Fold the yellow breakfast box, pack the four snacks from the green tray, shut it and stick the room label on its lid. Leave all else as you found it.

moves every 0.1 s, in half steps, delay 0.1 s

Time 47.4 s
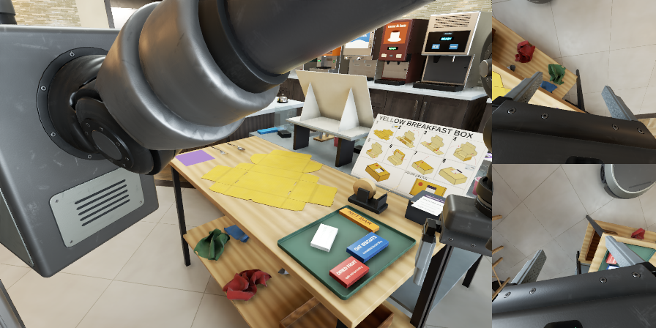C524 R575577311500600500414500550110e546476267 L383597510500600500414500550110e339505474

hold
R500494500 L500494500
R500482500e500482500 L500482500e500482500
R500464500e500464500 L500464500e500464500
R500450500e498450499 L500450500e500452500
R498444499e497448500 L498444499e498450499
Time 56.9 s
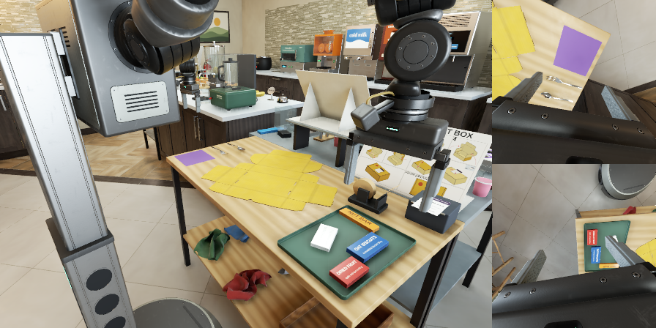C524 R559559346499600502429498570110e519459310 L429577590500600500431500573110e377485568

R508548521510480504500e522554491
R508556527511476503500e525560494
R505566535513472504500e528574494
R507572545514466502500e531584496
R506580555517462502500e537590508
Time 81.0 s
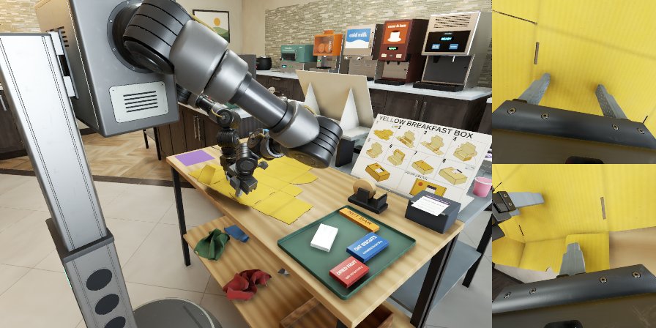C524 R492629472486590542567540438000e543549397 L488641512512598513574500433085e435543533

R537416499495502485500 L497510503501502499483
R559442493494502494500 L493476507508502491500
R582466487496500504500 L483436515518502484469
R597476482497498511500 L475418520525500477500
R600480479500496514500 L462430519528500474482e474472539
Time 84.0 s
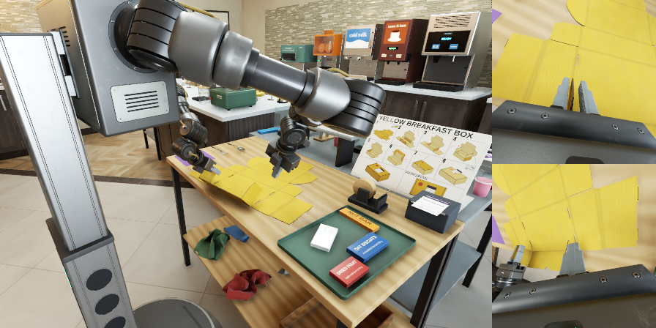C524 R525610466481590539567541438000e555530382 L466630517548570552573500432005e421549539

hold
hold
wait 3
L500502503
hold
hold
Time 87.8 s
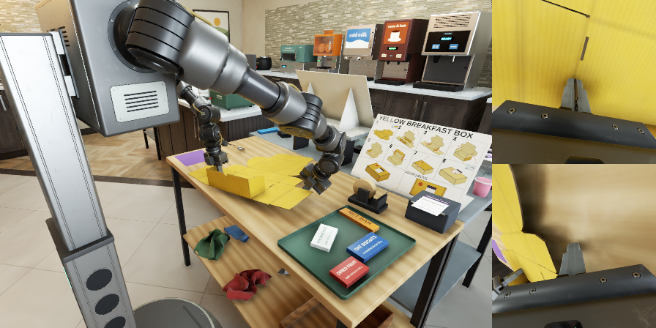C524 R555640488469584545562554443000e536543422 L469641520516599497573486433002e418533550

R485496516
R486482514 L501508501
R488466513
R485456516 L501508501503500497500
R479456519 L501508501504500498500
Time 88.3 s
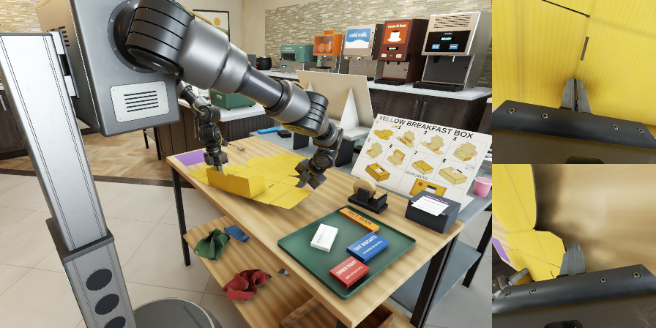C524 R552634491469584545562553443000e541540418 L469641520516599497573486433002e419533550

R470462526497500497500 L501508501506500500500
R465470531494500494500 L501508501507500501500
R463482533491500492500 L501508501511498503500
R465490533491500489500 L501508501513498504500
R463498533491500489500 L501508501511500505500
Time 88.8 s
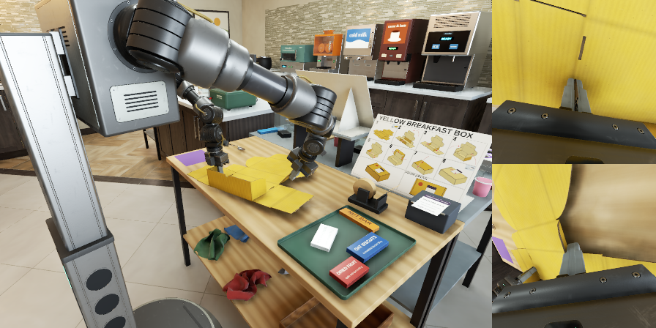C524 R544627498474588540565547440000e542537419 L469641520511599502573494432002e423533548

R464504535491500489500 L501510501510500504500
R463508536490500490500 L501510501510500504500
R463510536490500488500 L500510503509498503500
R463516533490500488500
R464524532491500489500
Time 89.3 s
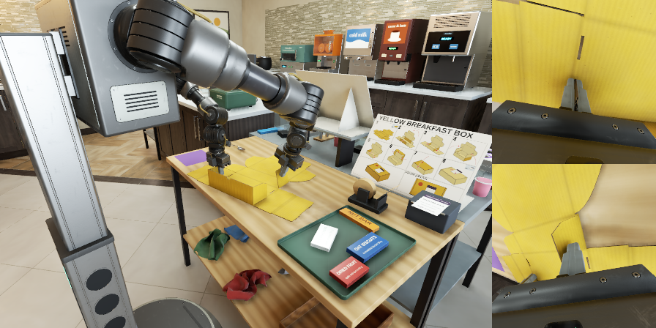C524 R535629506483593533569535437000e536537429 L470641520505600506573500432002e427533545

R468532530490500490500 L501508501
R472538526490500490500
R481538520493500493500 L501512501
R488538513 L500514503
R494524506 L501518501
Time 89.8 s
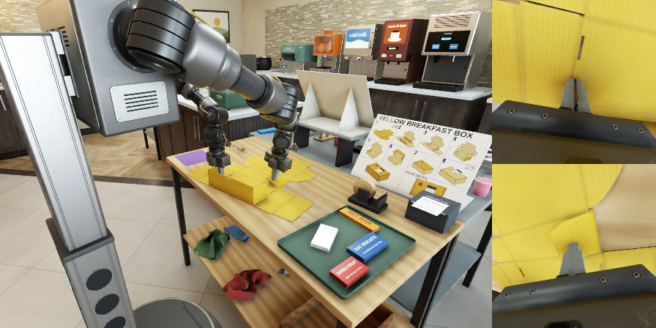C524 R529638512489596527571526435000e523540442 L470641520505600505573500432002e427533545

R500506500 L501520501
R503466497500500497500 L501522501
R507430496497500494500 L500524503
R511408494494500494500
R513412493491500495518
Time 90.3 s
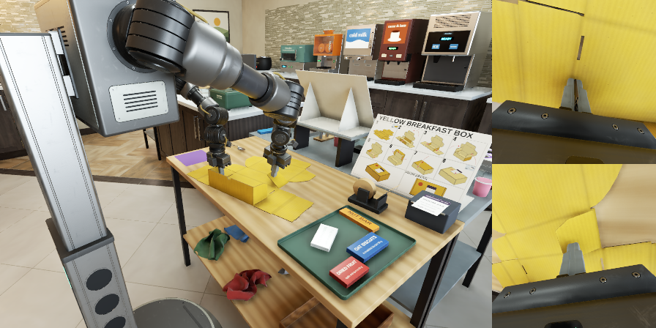C524 R529627511493596526572523434000e530535438 L470641520505600505573500431002e427533545

R522432485488500492500 L501524501
R535456478481500488540
R547478471476500485540
R550492470474500484530
R538498481481500488500
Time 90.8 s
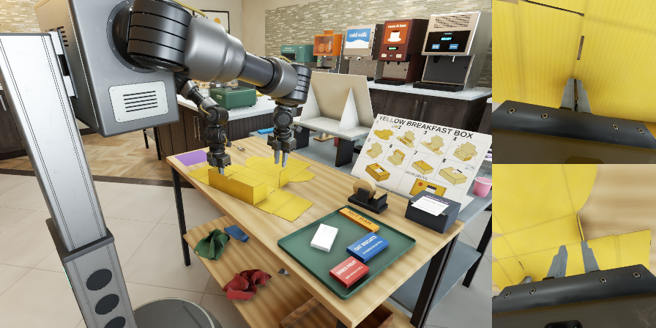C524 R537616505503599511573505432040e532525442 L470641520505600505573500431002e427533545

hold
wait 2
L500524503
hold
hold
R503504506
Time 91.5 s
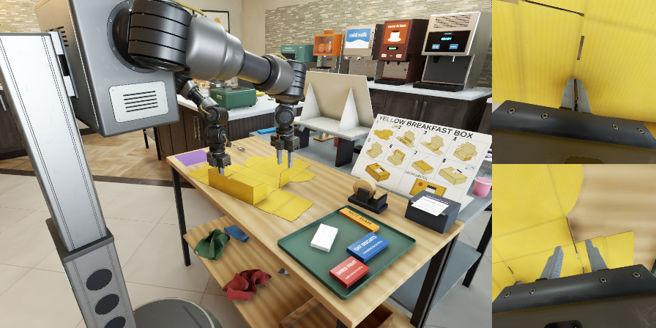C524 R539616503506600507573500432042e530524443 L470641520505600505573500431002e427533545

R504504507
hold
hold
hold
R503520508499498501497
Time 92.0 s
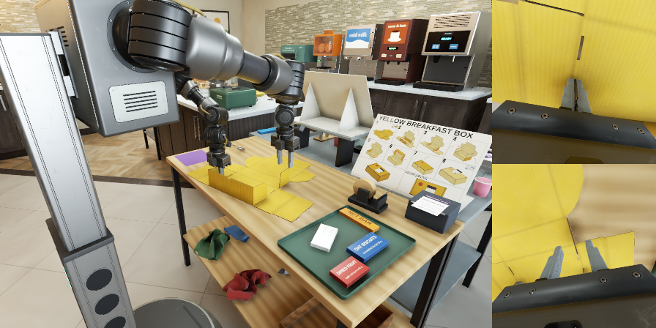C524 R540616504506600507573500432042e529525444 L470641520505600505573500431002e427533545

R505540513499496501500
R503552517497496500497
R505550515499496499500
R503544514499496499497e429526540
R505538513e430526536 Le500510492
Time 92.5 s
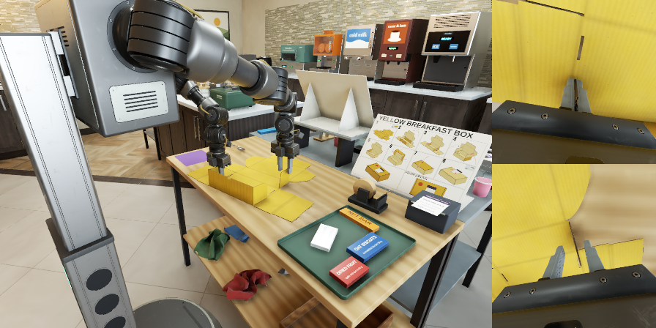C524 R540627507505600506576500435033e516530453 L470641520505600505573500431002e427534545

R506532514501498499500e436528527
R505518513e459520514
R504510507500498500500e482510505
hold
R501504501500500500497
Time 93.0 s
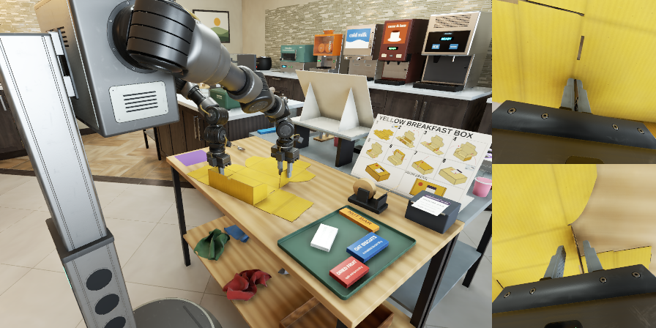C524 R541631508505600506577500436033e507534456 L470641520505600505573500432002e428533545

hold
hold
R503502500499500501497
hold
R503502503500500500497
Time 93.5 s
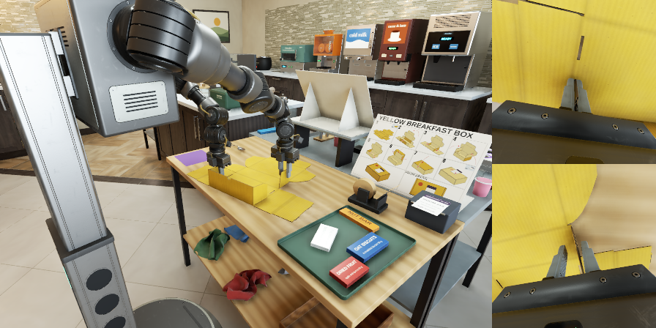C524 R540631508505600506576500436027e507534456 L470641520505600505573500432002e428533545

hold
R501504501500500500497
hold
R501502501500500500497
hold
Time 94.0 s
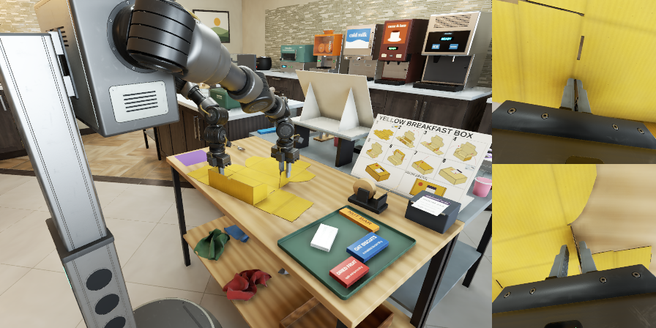C524 R540631508505600507576500436018e507534456 L470641520505600505573500432002e428533545

R502502504499500501497
hold
R500502503499500499497
R501504501500500500500
R503504500500500500497
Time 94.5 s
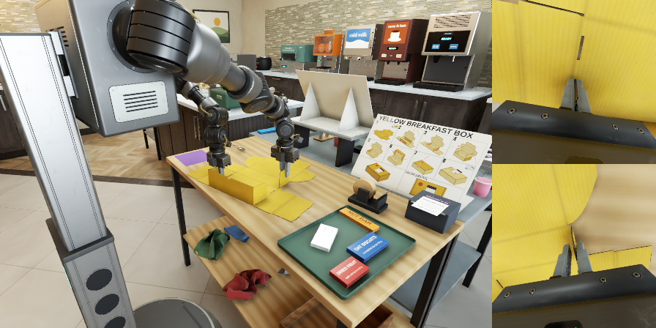C524 R540631508506600506576500436012e507534456 L470641520505600505573500432002e428533545

hold
R503502503500500500497
hold
hold
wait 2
R497512492500502500500e529496487
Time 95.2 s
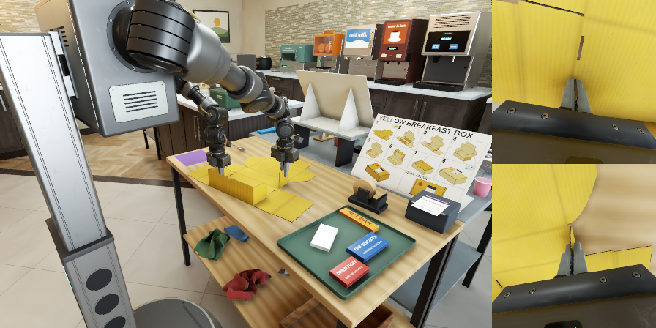C524 R540631508505600507577500436002e507534456 L470641520505600505573500432002e428533545

R494504492501502499500e560488469
R491496492503500497500e575492459
R490492496504498498500e565500455 L500524503
R489488495506498497500
R481486488506498497500
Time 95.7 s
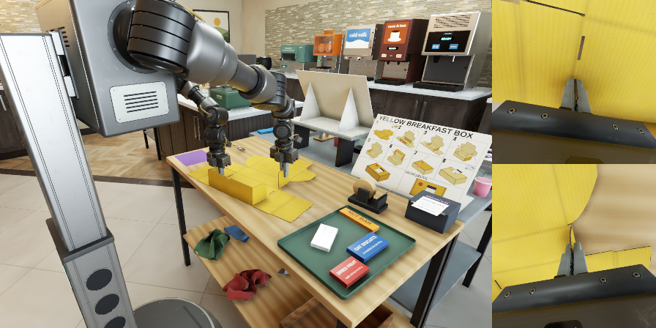C524 R540630506509599509576499435002e522533447 L470641520505600505572499431002e428533545

R476486482508498497500
R471490478508498497500
R470494477508496497500
R467496477508496497500
R464498477510496498500
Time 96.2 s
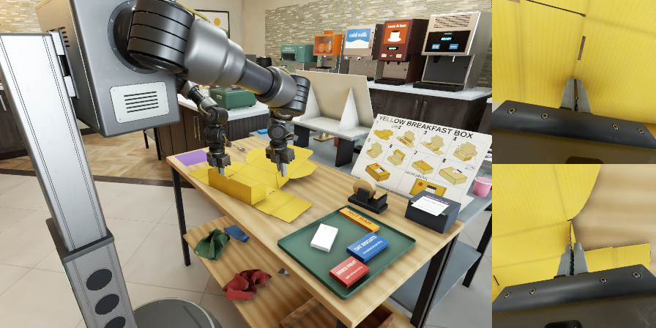C524 R536627501517597516575498434003e534534434 L470641519506600504571499430002e428533545

R463502475508496500507
R463508475508496500500
R464512477507496498500
R466518478507496498500
R467524480507496498500
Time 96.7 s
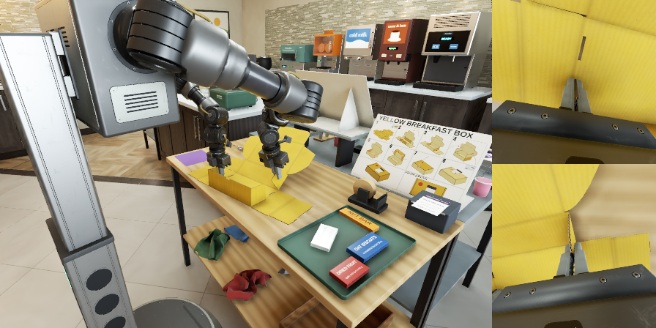C524 R531627495524594524575498434004e538537426 L470641519505600505572500430002e428533545

R467528480508496497500
R470532480508496497500
R473536482
R476538485499496507500
R478538488493496510500
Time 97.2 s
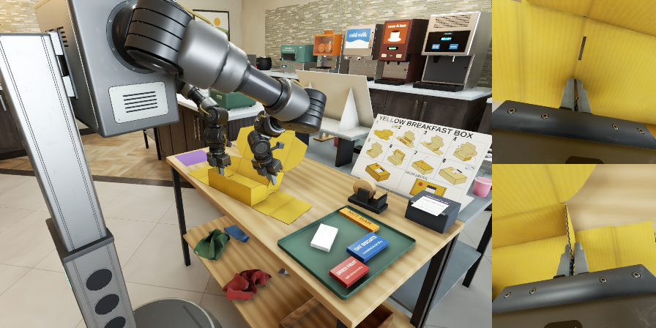C524 R526631489528591530575499434004e539542420 L470641520505600505572500430002e428533545

R480538489489496512500
R481538491489496512500
R484538493490498513500
R486536498492498512500
R489536500
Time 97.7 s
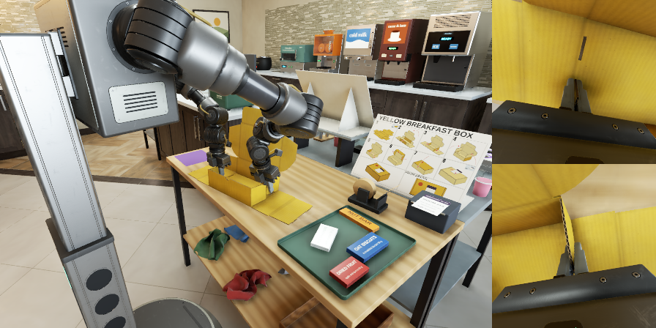C524 R523638486522594524575499434004e536545421 L470641520505600505572500431002e428533545

R493532504496496507500
R496524504
hold
hold
R497518506499498504490 L500510503506496497524
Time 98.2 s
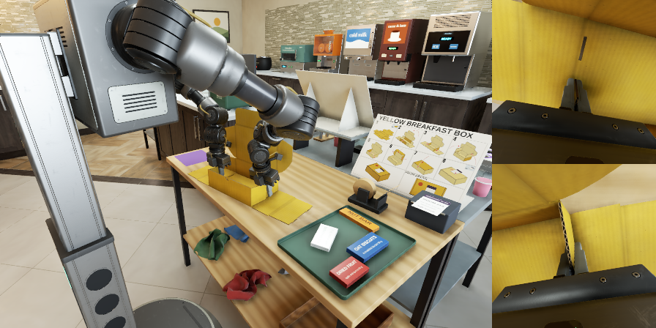C524 R522641486521595522576499435004e535545422 L470641520505600505572500431002e428533545

L499498501
L501494501
L503488503506498497500
L506458506507500496500
L506424511508500491500
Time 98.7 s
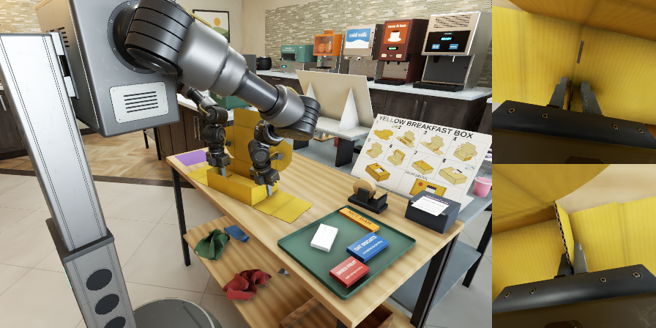C524 R522641486520595523575500434002e535545422 L469639519507599508573500432026e428531546

L507406515508498488500
L503410520505496489495
L496432527500496486500
L488456536495492482490e433468547
L480482544488490478500e402490551
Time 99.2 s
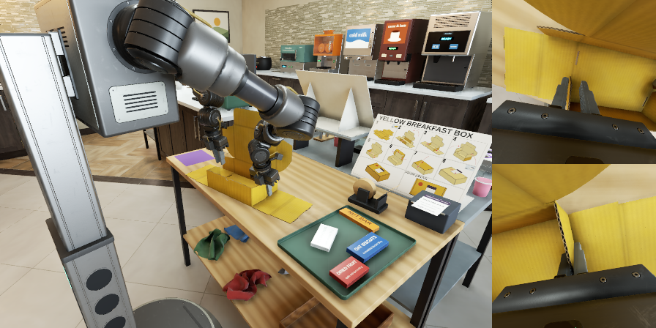C524 R522641486520595523575500434002e535545422 L470619524518598512574495433016e419519555

L474496550484488474495e377502551
L472504553481488471500e361512544
L470504554479488469496
L472502553479488469500
L473502554482486469495
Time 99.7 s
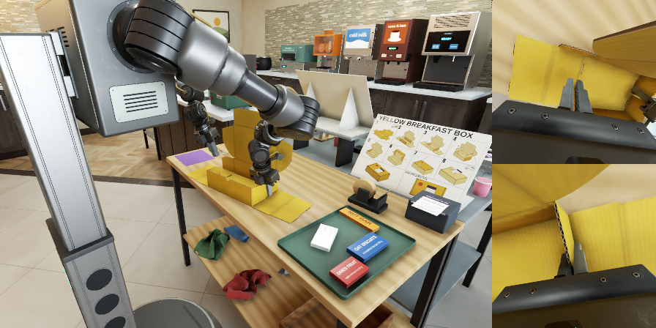C524 R522641486520595523575500434002e536545422 L463617536539592502577468444005e387521565

L477506556484486471500
L484512557482488472500
L503524561484492476500
L524540564487494482500
L541554567488494486500
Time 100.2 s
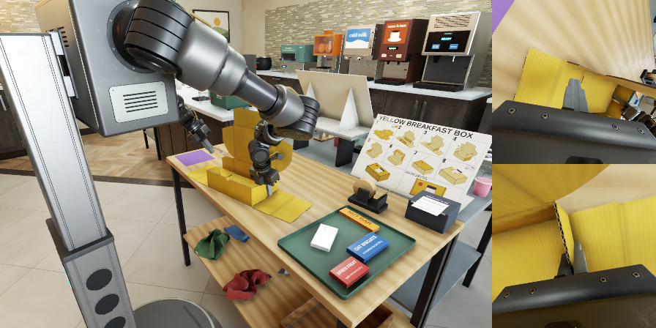C524 R522641486520595523575500434002e536545422 L460620550559581494572445458000e371526564

L548556562488494489500
L532540542493496493500
L515518517
L503504503
hold
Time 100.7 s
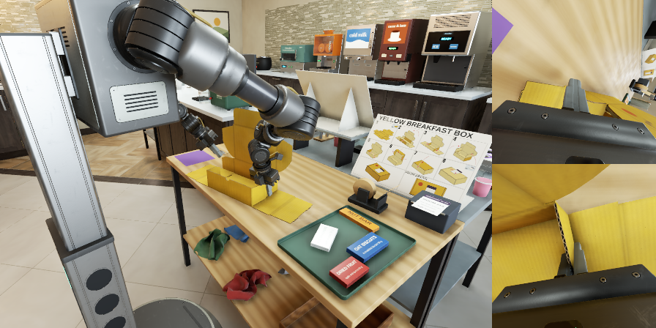C524 R522641486520595523575500434002e535545422 L466629560564576491569437464000e376532562

hold
hold
hold
L506504503
L506506503
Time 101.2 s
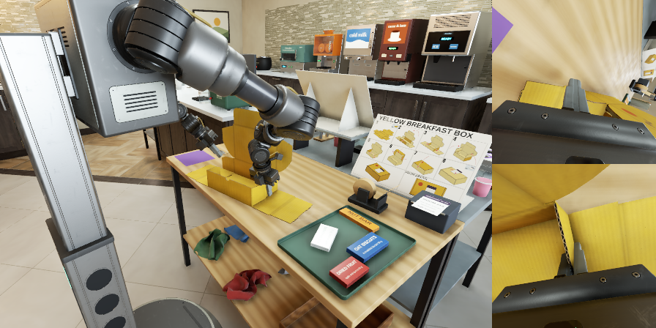C524 R522641486520595523575500434002e535545422 L467629560564576491569438464000e377533562

hold
hold
hold
L519510485500496500500e518506498
L536518465500494500500
L535516448500494500500
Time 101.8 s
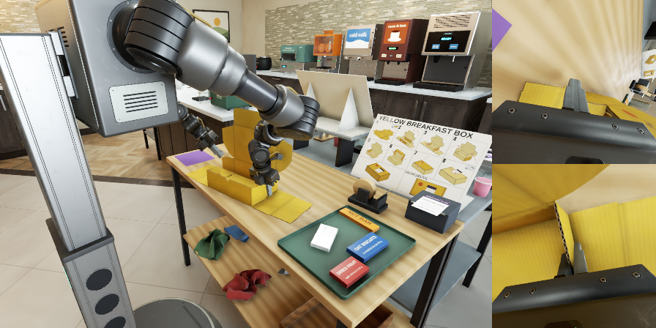C524 R522641486520595523575500434002e536546422 L469630558564576492570437465000e380534561

L517508444501496501500
L494502442504496501500
L484500438506494503500
L491500431504492504500
R497516497 L504496435504492504500
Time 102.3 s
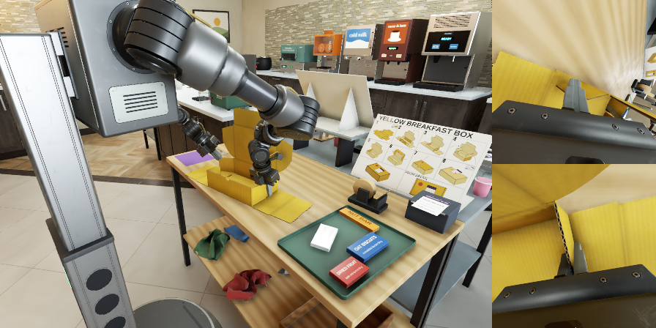C524 R522641486520595523576500434002e536545422 L469631543563577498572440466000e379538559

L518494437502490504500
L530494440499490504500e539512491
L543490447499488504500
L554488458502486504500
L563490469501486501500
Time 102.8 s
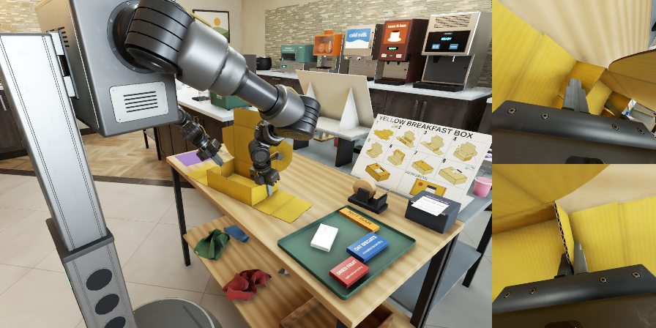C524 R522641486520595523576500435002e536545422 L475629529561579504577443472000e389541557

L568492484501486501500
L568494501501486501500
L567494511501486501500
L546498510
R496518499 L516494504
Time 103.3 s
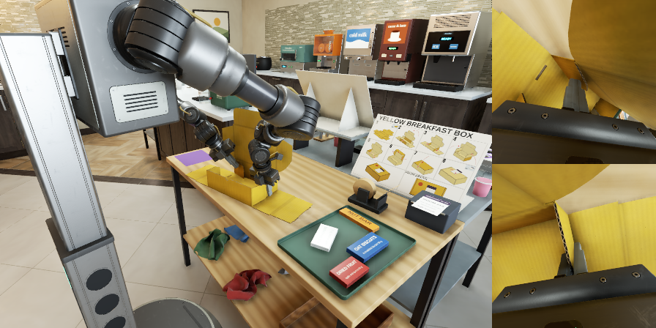C524 R522641486520595523576500434002e536545422 L491628527558580513581444481000e402543552

L484464493500506500500e488472519
L457432490501512501500
L436432500503518503500
L423452518507524504500
L410476539510530504500
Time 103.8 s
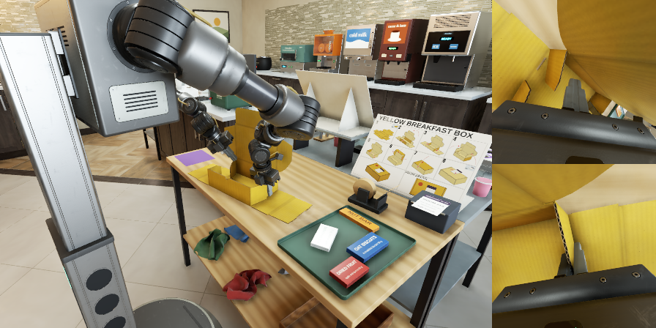C524 R522641486520595523576500434002e535545422 L483616526559581509579445473000e393534559

L404492552513534504500
L401502560511532503500
L404506560511530503500
L410516560509524503500e407470505
L414526564506518503500e418476499
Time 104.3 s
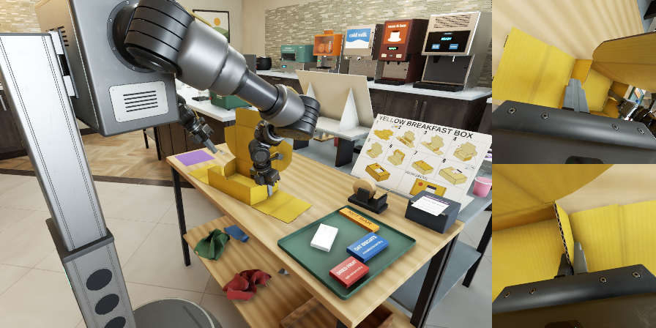C524 R522641486520595523576500434002e536545422 L459614539558581503570452448000e367526564

L420538567503510500500e429486493
L421548568
L424552568
L427550565
L453532544
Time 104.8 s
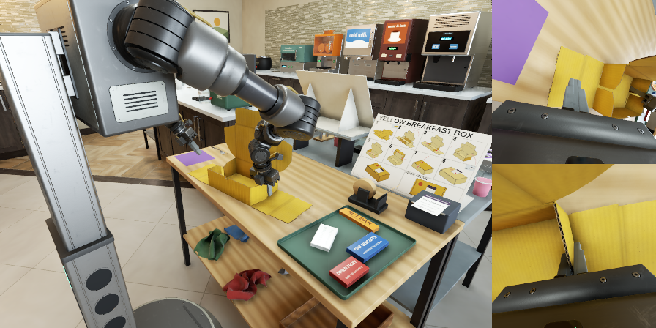C524 R522641486520595523576500434002e536545422 L439624555558581500567453443000e352524561

L482514519
hold
hold
hold
hold
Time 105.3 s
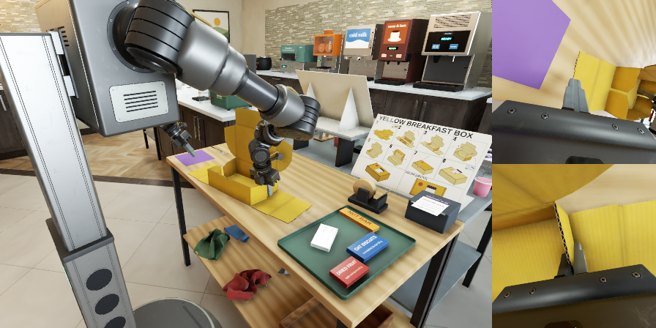C524 R522641486520595522576500435002e536545422 L434627559558581501567453443000e351525561

hold
L501500501
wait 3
R494516500500496503500 L513516512500506503500
R494516500503498506500 L522532524500508503500
R497516500504498510500 L522542521
